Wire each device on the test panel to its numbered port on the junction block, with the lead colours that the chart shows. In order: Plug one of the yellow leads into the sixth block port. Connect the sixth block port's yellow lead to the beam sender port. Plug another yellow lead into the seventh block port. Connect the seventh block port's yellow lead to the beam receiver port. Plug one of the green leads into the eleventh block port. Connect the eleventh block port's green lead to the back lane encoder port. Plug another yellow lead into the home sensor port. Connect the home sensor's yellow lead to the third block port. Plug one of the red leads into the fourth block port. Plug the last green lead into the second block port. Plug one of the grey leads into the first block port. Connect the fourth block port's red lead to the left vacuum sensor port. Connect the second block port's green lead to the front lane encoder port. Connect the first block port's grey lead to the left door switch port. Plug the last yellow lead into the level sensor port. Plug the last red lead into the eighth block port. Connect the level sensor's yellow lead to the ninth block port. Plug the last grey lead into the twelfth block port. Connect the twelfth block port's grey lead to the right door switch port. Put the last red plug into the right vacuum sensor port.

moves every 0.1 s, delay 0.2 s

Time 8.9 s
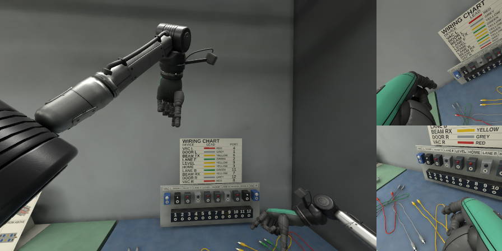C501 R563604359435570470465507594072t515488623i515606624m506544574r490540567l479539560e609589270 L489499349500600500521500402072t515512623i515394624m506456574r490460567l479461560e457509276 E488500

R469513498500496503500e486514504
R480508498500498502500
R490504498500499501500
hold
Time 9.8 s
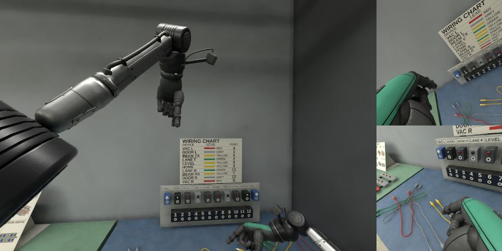C501 R546612358433566464457505590072t515488623i515606624m506544574r490540567l479539560e603596272 L489499349500600500521500402072t515512623i515394624m506456574r490460567l479461560e457509276 E488500

Rt500508502i500492502 L483520496501501495500t500492502i500508502e452526521
Rt500511501i500488501 L476527496500501494500t500489501i500512501e446529518
Rt500512500i500489500 L472532494500502493500t500488500i500511500e442529510
Rt500509498i500493498 L468538492501502492500t500491498i500507498e433532503
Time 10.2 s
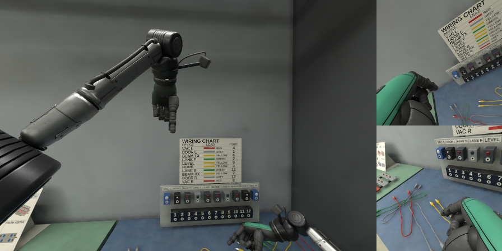C501 R546612358433566465457505590060t515496625i515596627m506544574r490540567l479539560e603596272 L484506348506600502520501402059t515504625i515404627m506456574r490460567l479461560e442517282 E488500

Rt500509493i500492490 L465544490500502491500t500491493i500508490e430533494
Rt500511485i500488482 L464545490500503490500t500489485i500512482e434536487
Rt501510485i501490485 L464546490500503489500t501490485i501510485e441542483
Rt501510489i501491492 L463546491499503489500t501490489i501509492
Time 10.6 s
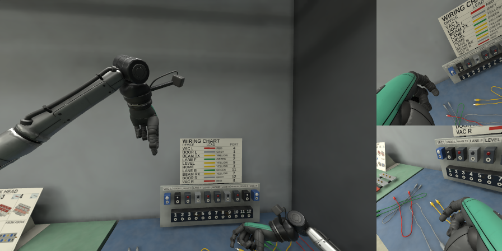C501 R547612358433566465457505590037t516510617i515581615m506544574r490540567l479539560e603596272 L471523345518598503516501401037t516490617i515419615m506456574r490460567l479461560e414532281 E488500

Rt501511495i501490498 L463546491499503490500t501489495i501510498
Rt501508498 L464546492500503490500t500492498
Rt501508500 L465545491500502490500t501492500
Rt499500500r500500499 L465545491500503490500t500499500r500500499
